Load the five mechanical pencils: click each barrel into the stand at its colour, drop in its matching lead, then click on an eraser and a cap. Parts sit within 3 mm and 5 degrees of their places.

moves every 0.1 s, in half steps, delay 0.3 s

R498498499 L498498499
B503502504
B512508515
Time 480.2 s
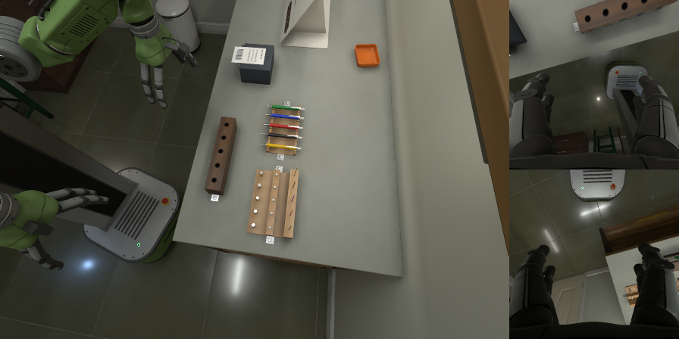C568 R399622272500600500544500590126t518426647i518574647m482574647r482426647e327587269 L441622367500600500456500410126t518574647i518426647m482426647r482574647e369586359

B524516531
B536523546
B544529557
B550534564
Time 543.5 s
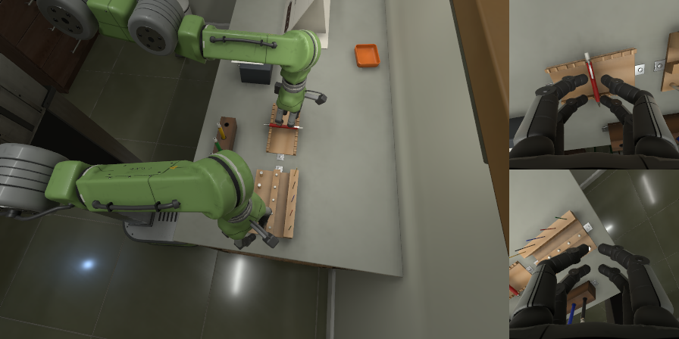C568 R491637273510599491433500426012t518485646i518514647m482514647r482486647e407582284 L520661359499600500469500405018t518517646i518483646m482483647r482517647e446586373

L497524501
L496520500
L498510499
hold
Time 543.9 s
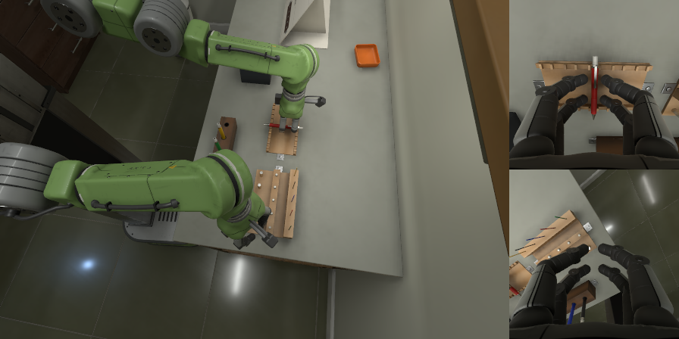C568 R490637273510599491433500426012t518485646i518514647m482514647r482486647e407582284 L520669360500600500484500401018t518517646i518483646m482483647r482517647e446588373

hold
hold
hold
Lt500496501i500504501m500505500r500494500
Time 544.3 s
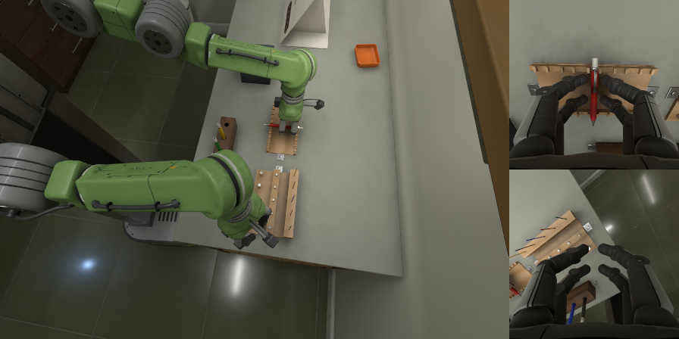C568 R490637273510599491433500426012t518485646i518514647m482514647r482486647e407582284 L520671360500600500484500401018t518517646i518483646m482483647r482517647e446588373

hold
Lt500495500i500505500m500506500r500494500
Lt500494500i500506500m500506500r500494500
Lt500494500i500506500m500503500r500499500
Lt500497499i500505498m500505498r500495498
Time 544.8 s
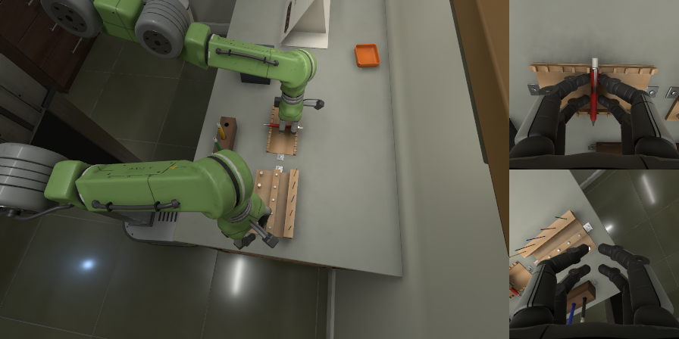C568 R491637273510599491433500426012t518485646i518514647m482514647r482486647e407582284 L520671360500600500484500401011t518513647i518487647m482487647r482513647e446589373

Lt500493496i500511495m500511495r500488495
Lt500489493i500517491m500517491r500482491
L499488502t500488494m500517492r500482491
L497468501
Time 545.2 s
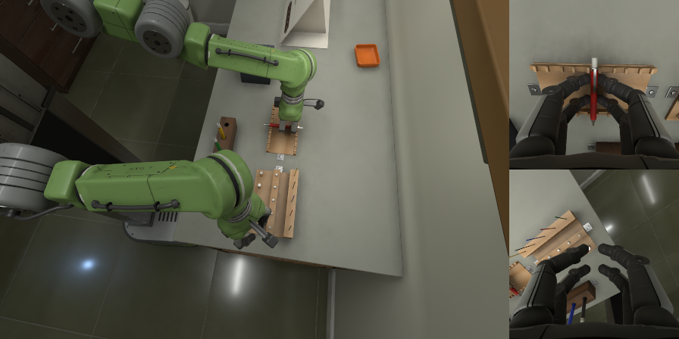C568 R490637273510599491433500426012t518485646i518514647m482514647r482486647e407582284 L520671360500600500484500401007t518511647i518488647m482488647r482512647e446589373

L496450500500512500500
L494436498500532500500r500483492
L492434499499548497500
L486438498494554489500
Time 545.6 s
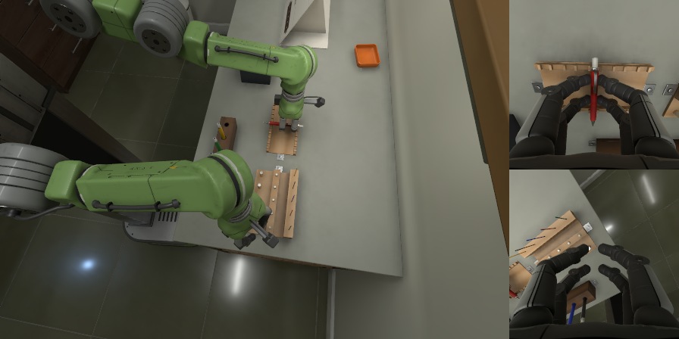C568 R491637273510599491433500426012t518485646i518514647m482514647r482486647e407582284 L520666360501600500481500402006t518511646i518489646m482489646r482511647e445587374

L478448500487554479500
Re503498499 L476456501481552473500e428542527
L473462502475548472500
L469468502472546473500
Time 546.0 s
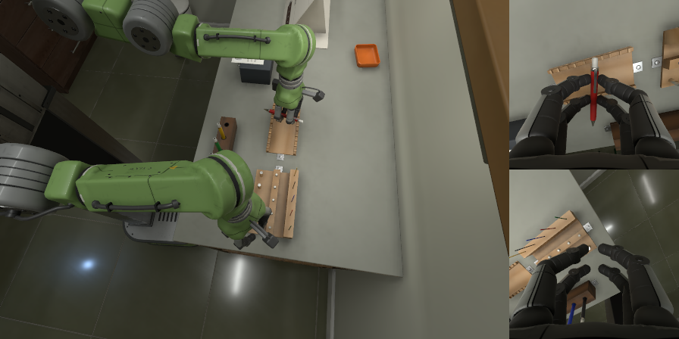C568 R491637273510599491433500426012t518485646i518514647m482514647r482486647e407582284 L518654359508600494448499415006t518511646i518489646m482489646r482511647e437589376

L467472501467546475500
L465478501464546477500
L464480503459544479500
L462484502458542482500
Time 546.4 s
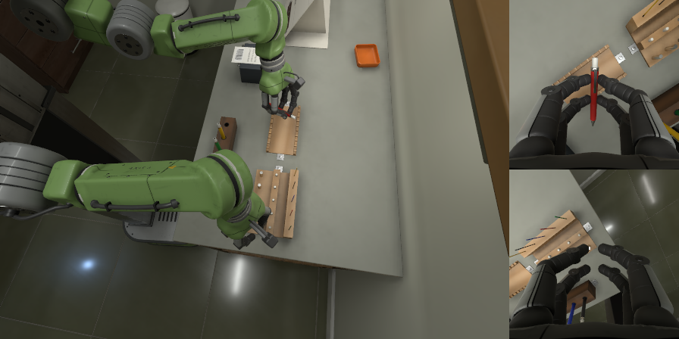C568 R490637273510599491433500426012t518485646i518514647m482514647r482486647e407582284 L513647359521593471423498437006t518511646i518489646m482489646r482511647e422596382

L462486504454542485500
L459492505453540489500
L455494503447534491500
L453496504444526494500
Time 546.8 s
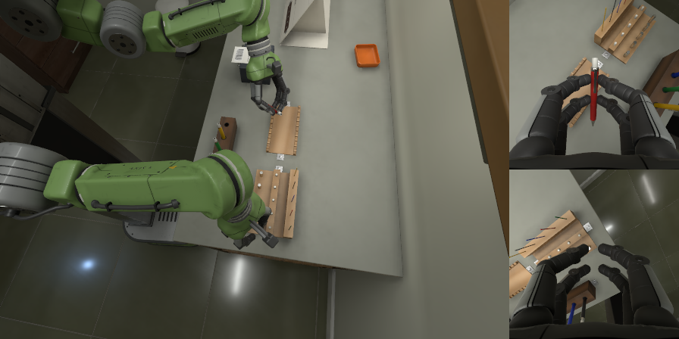C568 R490637273510599491433500426012t518485646i518514647m482514647r482486647e407582284 L505643358520577440407495464006t518511646i518489646m482489646r482511647e416599387

L448498505441516495500
L441500506439506496500
L437502506438500498500
L435504505442500500500
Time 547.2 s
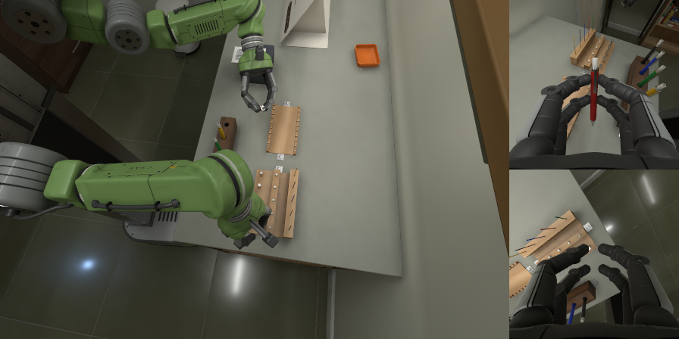C568 R491637273510599491433500426012t518485646i518514647m482514647r482486647e407582284 L496641358510549413402491484006t518511646i518489646m482489646r482511647e416601392

L439506507450500501500
L441506506461500501500
L446504506473500502500
L453502504
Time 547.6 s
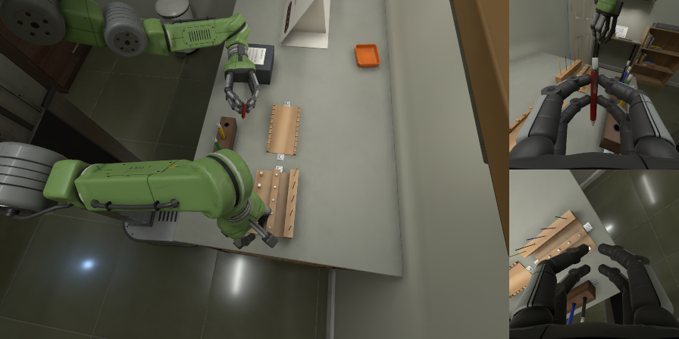C568 R490637273510599491433500426012t518485646i518514647m482514647r482486647e407582284 L483641359510511401401487488006t518511646i518489646m482489646r482511647e411605393

L466500503497502503500
L482500501
hold
hold
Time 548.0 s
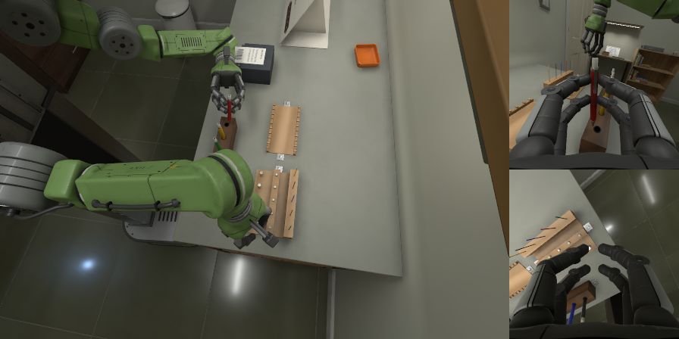C568 R490637273510599491433500426012t518485646i518514647m482514647r482486647e407582284 L474641360510500401402485490006t518511646i518489646m482489646r482511647e405606393

hold
L498498499
hold
hold
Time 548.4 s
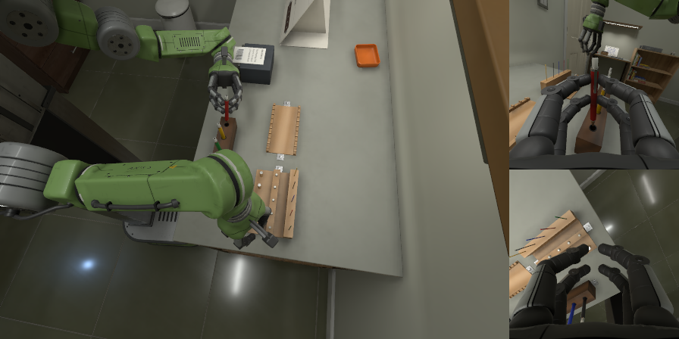C568 R491637273510599491433500426012t518485646i518514647m482514647r482486647e407582284 L474641360510500400402484490006t518511646i518489646m482489646r482511647e406606393

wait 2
L496510498e507492503
Re502494501 L493522497e506498502
L490526498502500501500
L490524498
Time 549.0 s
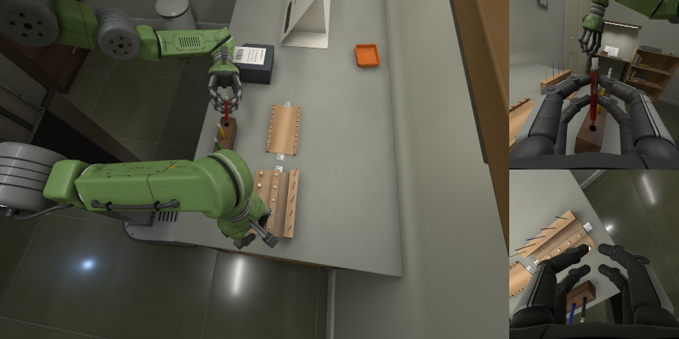C568 R490637273510599491433500426012t518485646i518514647m482514647r482486647e407581284 L474641360510500400402484490006t518511646i518489646m482489646r482511647e406606393

L494518500
L496516500
L497512501
L496510498
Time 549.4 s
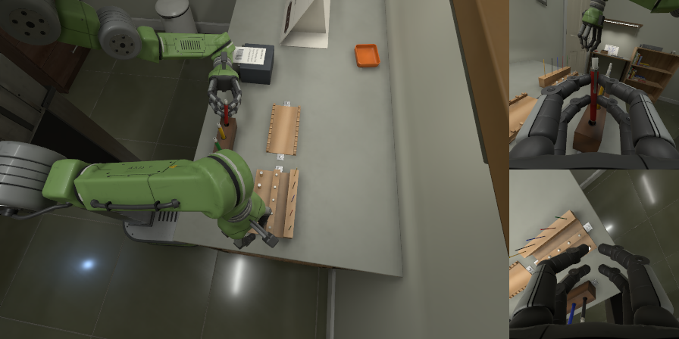C568 R491637273510599491433500426012t518485646i518514647m482514647r482486647e407581284 L472646360510501400402484490006t518511646i518489646m482489646r482511647e407607393

L498504499501500498500
L500500500502500496500
L496500500501500492500
L492500499501500487500
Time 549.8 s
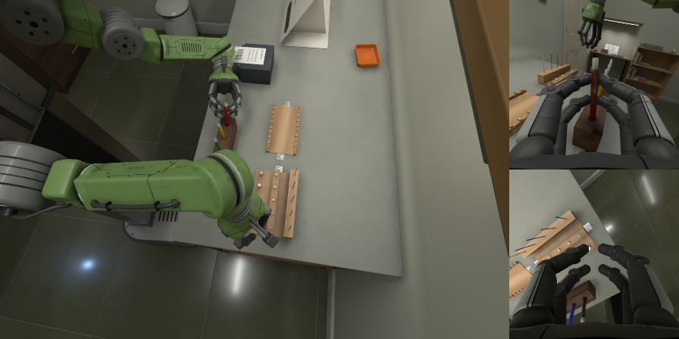C568 R491637273510599491433500426012t518485646i518514647m482514647r482486647e407581284 L472649360510501400402484490006t518511646i518489646m482489646r482510647e407607394

L487502499501500481500
L487502499502500479500
L489502500502500486500
hold
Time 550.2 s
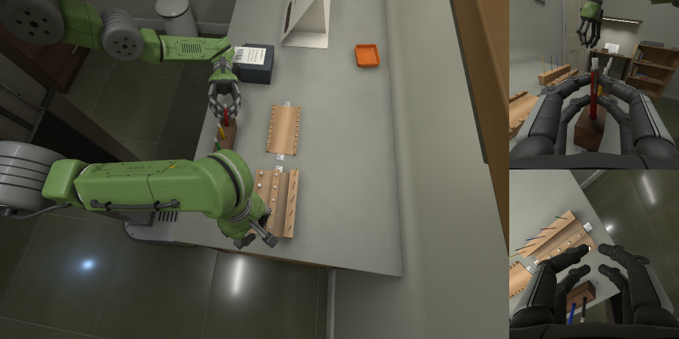C568 R490637273510599491433500426012t518485646i518514647m482514647r482486647e407581284 L471649360510501400401491490006t518511646i518489646m482489646r482511647e406608393

L496502498501500498500
hold
hold
hold
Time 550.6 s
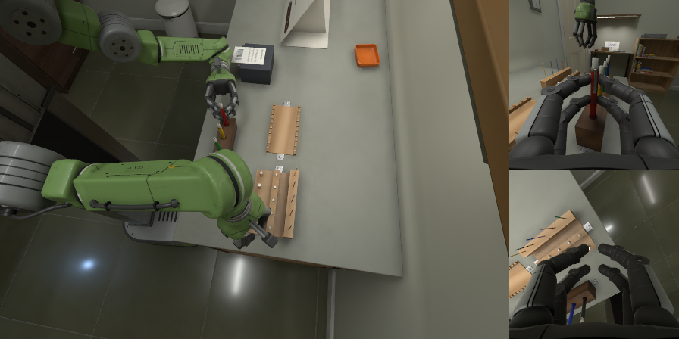C568 R490637273510599491433500426012t518485646i518514647m482514647r482486647e407581284 L470650360510501401401500490006t518511646i518489646m482489646r482511647e405608393

L498498499500500500500
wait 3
Lt500493497i500509496m500510496r500489495
Lt500499499i500502499m500502499r500498499
Lt500501500i500499500m500499500r500501500
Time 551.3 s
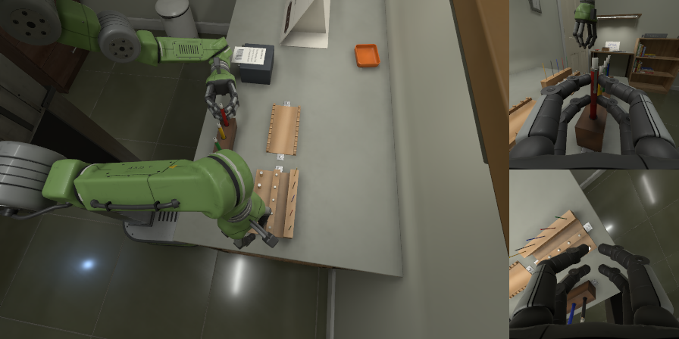C568 R490637273510599491433500426012t518485646i518514647m482514647r482486647e407581284 L470649360510501401401500490009t518512647i518488646m482488647r482512647e405608393

Lt500502500i500499500m500499500r500501500
Lt500502500i500498500m500498500r500502500
Lt500502500i500498500m500498500r500502500
Lt500503500i500497500m500496500r500504500
Lm500497500
Li500498500
Lt500501500
L497488501i500499500
L497458501
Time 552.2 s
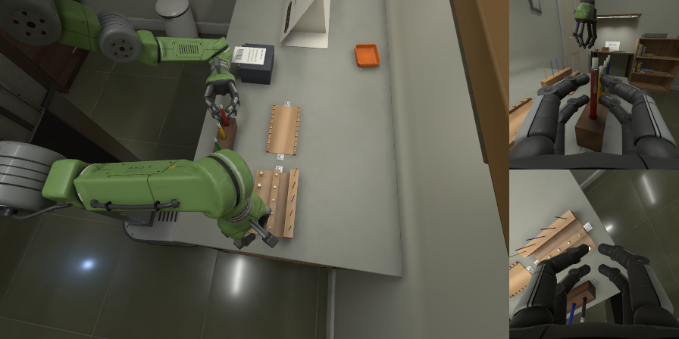C568 R490637273510599491433500426012t518485646i518514647m482514647r482486647e407581284 L470650360510501401401500490016t518516647i518484647m482484647r482517647e405608393

L498432499
L498420499
L498426499
L504442500
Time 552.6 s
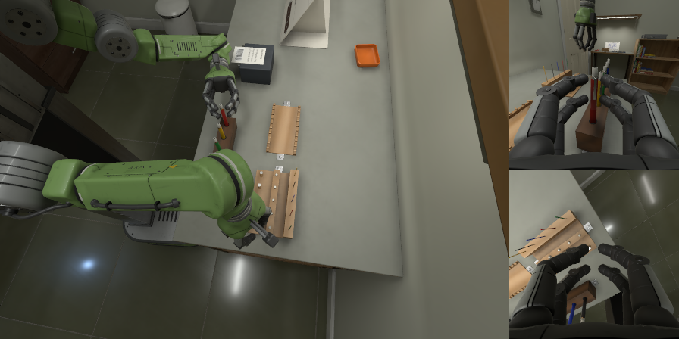C568 R491637273510599491433500426012t518485646i518514647m482514647r482486647e407581284 L470642360510501401401500490018t518517647i518483647m482483647r482517647e402606391

L511462500
L521480502
L523492503
L514500502
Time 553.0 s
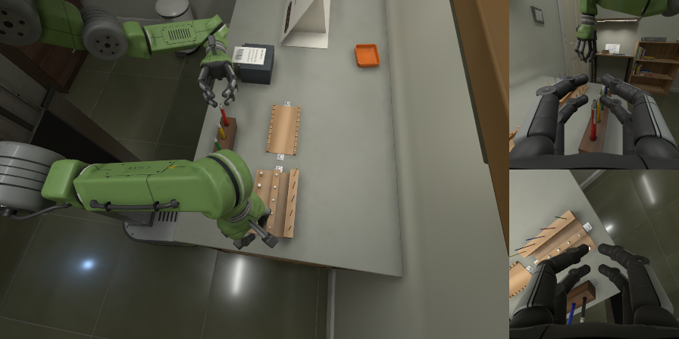C568 R490637273510599491433500426012t518485646i518514647m482514647r482486647e407581284 L471630360510501401401500490018t518517647i518483647m482483647r482517647e400603390

L502506501
L497510501500500500500
L496514498
L498516499
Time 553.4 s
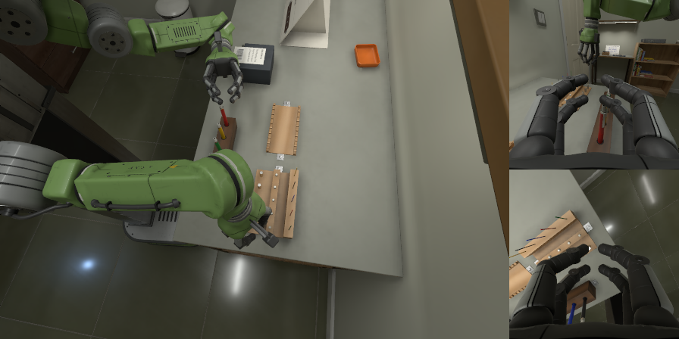C568 R491637273510599491433500426012t518485646i518514647m482514647r482486647e407581284 L474630360510501401401500490018t518517647i518483647m482483647r482517647e403603391

L496520498
L498520499r500500499
L498524499
L496528500
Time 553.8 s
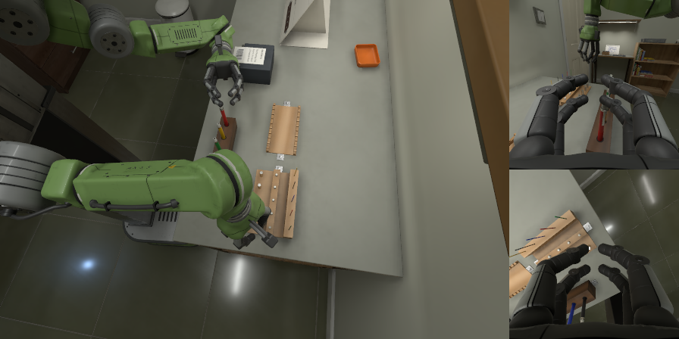C568 R490637273511599491433500426012t518485646i518514647m482514647r482486647e407581284 L474633360510500401401500490018t518517647i518483647m482483647r482517647e404604392

L496528500
L494528498
L496524498
hold
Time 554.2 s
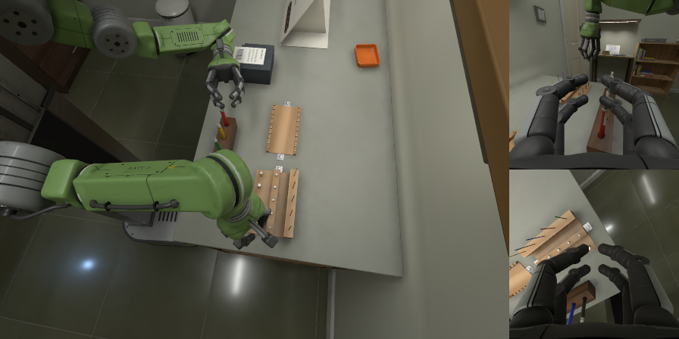C568 R490637273511599491433500426012t518485646i518514647m482514647r482486647e407581284 L475636360510500401401500490018t518517647i518483647m482483647r482517646e405605392

Lr500499500
hold
hold
R516500520e516512504 L494498500
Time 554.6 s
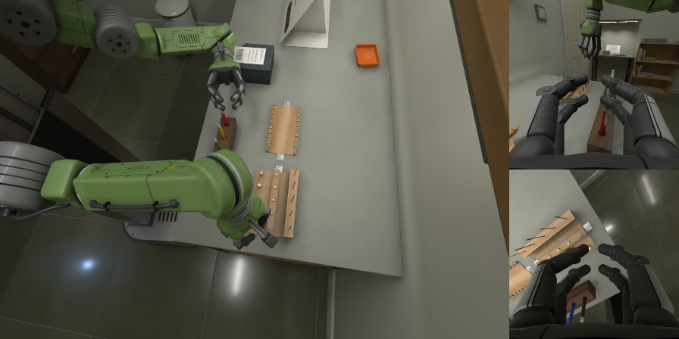C568 R490637273511599491433500426012t518485646i518514647m482514647r482486647e407581284 L475638360510500401401499490018t518517647i518483647m482483647r482517646e406605393

R531502541 L494482504503500499500
R548504561 L504470528501492498500
R554506574 L516466556501484498500
R557510582 L524474577499476497500
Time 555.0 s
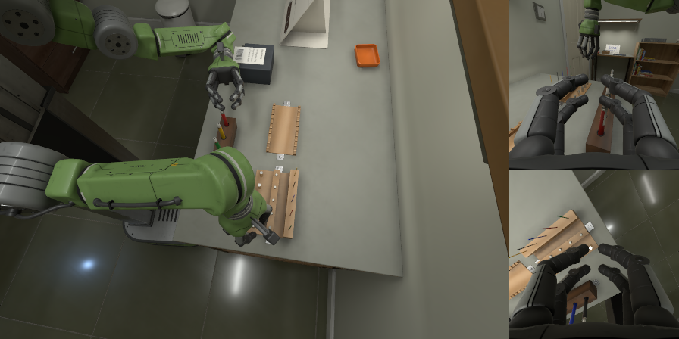C568 R493638276510599491433500426012t518485646i518514647m482514647r482486647e410583285 L474637360510501401401499490018t518517647i518483647m482483647r482516646e404605392

R557514582 L529482586499470497500
R559518581 L532490580498470499500
R557526578501500498500 L532494569500474500500
R549538566 L528496557500480500500
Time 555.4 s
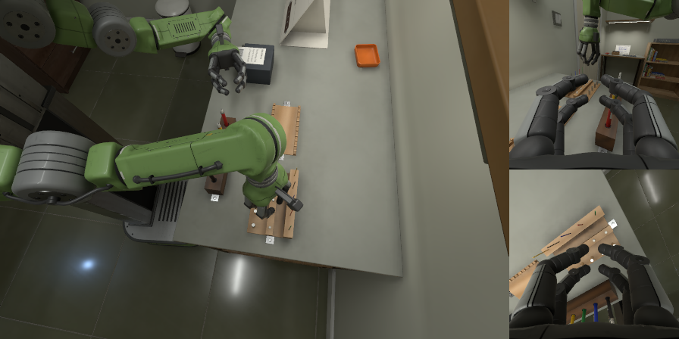C568 R505640292510599490433499426012t518485646i518514647m482514647r482486647e422582290 L480631375526500403403500474018t518517647i518483647m482483647r482517646e403604395

R538550550 L524496547500484500500
R521554528 L517498533500488500500
R505554509 L509498521500492500500
R496554498 L502498510
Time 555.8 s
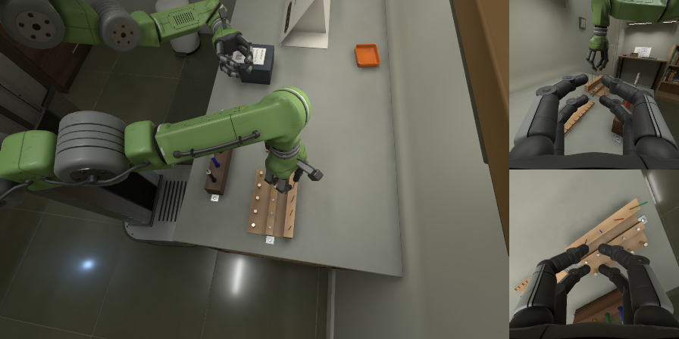C568 R516648306509599490433499426012t518485646i518514647m482514647r482486647e434581297 L486630388540500408408500460018t518517647i518483647m482483647r482517646e405604398

R495550496
R497540497
R499530497
R498516499
